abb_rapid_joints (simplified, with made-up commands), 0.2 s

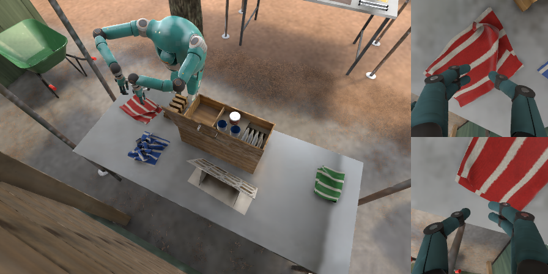R joints 97 71 -85 112 88 -74 37, 467 -221 91, 1 0 -100, 90 43 1, 32, tips 0 -25 145, 12 24 147, -12 24 147. L joints 92 27 -58 84 -107 99 112, 501 -21 114, 0 -2 -100, 76 64 -1, 32, tips 0 25 145, 12 -24 147, -12 -24 147. Torso joints 425. Base. Camera 1166 930 1382, -42 -26 -87, -48 88 -3
T_ROB_R: MoveAbsJ [97.5,71.1,-84.5,111.7,87.9,-73.8,37.1], v10, fine, tool0;
T_ROB_R: g_MoveTo 31.9;
T_ROB_R: Set_thumb [0.0,-25.3,145.4];
T_ROB_R: Set_index [11.5,23.6,146.6];
T_ROB_R: Set_middle [-11.5,23.8,146.8];
T_ROB_L: MoveAbsJ [92.2,26.5,-57.9,83.8,-107.1,99.1,112.1], v10, fine, tool0;
T_ROB_L: g_MoveTo 31.9;
T_ROB_L: Set_thumb [0.0,25.0,145.5];
T_ROB_L: Set_index [11.5,-24.0,147.0];
T_ROB_L: Set_middle [-11.5,-24.0,146.7];
Set_torso [424.7];
Set_base [0.0,0.0,0.0];

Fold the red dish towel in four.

T_ROB_R: MoveAbsJ [97.5,71.1,-84.4,111.7,88.4,-74.1,33.1], v20, fine, tool0;
T_ROB_R: g_MoveTo 32.7;
T_ROB_R: Set_thumb [0.0,-25.9,144.8];
T_ROB_R: Set_index [11.5,23.4,146.3];
T_ROB_R: Set_middle [-11.5,24.7,146.5];
T_ROB_L: MoveAbsJ [93.1,26.3,-58.8,82.1,-106.3,98.3,102.3], v40, fine, tool0;
T_ROB_L: g_MoveTo 32.1;
T_ROB_L: Set_thumb [0.0,25.1,145.5];
T_ROB_L: Set_index [11.5,-23.3,146.9];
T_ROB_L: Set_middle [-11.5,-24.2,146.7];
Set_base [-0.1,-0.1,0.0];
